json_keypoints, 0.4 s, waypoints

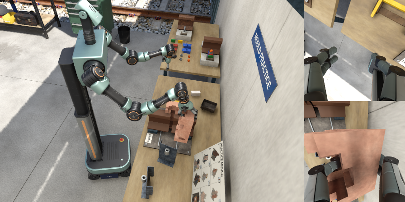R 643 -374 434, 32 -13 -94, 89 -30 34, 42, tips 0 -29 144, 12 30 148, -12 30 147. L 611 339 307, -4 35 -94, 11 -93 -35, 80, tips 0 49 146, 12 -48 147, -12 -48 147. Base. Camera 290 -1171 1469, 9 68 -73, 99 -11 2
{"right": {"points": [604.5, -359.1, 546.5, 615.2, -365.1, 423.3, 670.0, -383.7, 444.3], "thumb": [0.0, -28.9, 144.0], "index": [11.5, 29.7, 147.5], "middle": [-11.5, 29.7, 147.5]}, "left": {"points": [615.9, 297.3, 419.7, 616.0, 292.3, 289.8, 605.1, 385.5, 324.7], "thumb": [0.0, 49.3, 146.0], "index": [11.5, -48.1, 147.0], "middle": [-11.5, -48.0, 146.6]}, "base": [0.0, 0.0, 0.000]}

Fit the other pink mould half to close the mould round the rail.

{"right": {"points": [616.6, -340.5, 549.7, 630.7, -353.5, 429.0, 666.2, -379.3, 445.0], "thumb": [0.0, 4.4, 129.5], "index": [11.5, -0.1, 135.8], "middle": [-11.5, -0.1, 135.8]}, "left": {"points": [613.1, 299.1, 421.0, 613.8, 292.8, 290.9, 602.6, 387.4, 325.8], "thumb": [0.0, 49.2, 146.0], "index": [11.5, -48.5, 147.1], "middle": [-11.5, -48.5, 146.8]}, "base": [0.5, -0.5, 0.000]}
